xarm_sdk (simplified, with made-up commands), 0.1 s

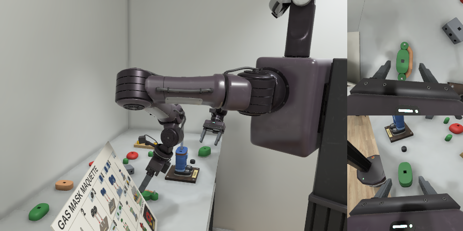R 569 -313 63, -15 69 -71, 98 20 0, 74. L 451 248 57, 38 25 -89, 55 -84 0, 78. Base. Camera -264 904 536, 65 -73 -22, -74 -67 3
right.set_servo_cartesian([569.0, -312.8, 62.8, -179.8, -45.2, 101.6])
right.set_gripper_position(573)
left.set_servo_cartesian([451.4, 247.5, 57.1, -179.7, -27.0, 33.1])
left.set_gripper_position(603)
base.move(0.0, 0.0, 0.0)

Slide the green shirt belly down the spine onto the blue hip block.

right.set_servo_cartesian([566.6, -305.5, 55.6, -179.8, -45.1, 101.6])
left.set_servo_cartesian([451.4, 247.4, 57.2, -179.7, -27.0, 33.1])
base.move(0.1, -0.1, 0.0)
